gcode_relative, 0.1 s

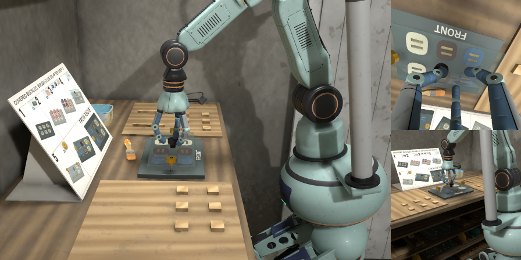R 396 53 85, 0 0 -100, 27 96 0, 40, tips 0 -28 147, 24 14 147, -24 14 147. Base. Camera 361 1170 539, -3 -93 -36, -100 2 3

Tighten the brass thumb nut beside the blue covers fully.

G91 G1 X0.0 Y10.3 Z-0.5 A0.4 B-0.3 C8.0 S39.3
